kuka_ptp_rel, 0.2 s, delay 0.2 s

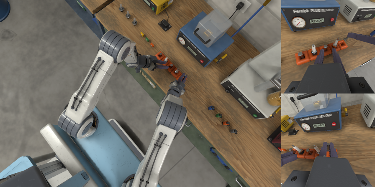R joints -27 64 103 13 -48 17, 850 64 976, 84 25 -48, 10 -95 -31, 8. L joints 16 58 112 -53 -46 27, 813 187 973, 68 -41 -61, -35 -91 23, 25. Torso joints 859. Camera 437 -15 1983, 15 16 -98, 76 -65 1

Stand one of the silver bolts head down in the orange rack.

R: PTP_REL {A1 0.03, A2 0.50, A3 -0.53, A4 -0.02, A5 0.03, A6 -0.01}
R: GRIP(0.5)
L: PTP_REL {A1 0.10, A2 0.19, A3 -0.57, A4 -0.86, A5 0.34, A6 -0.35}
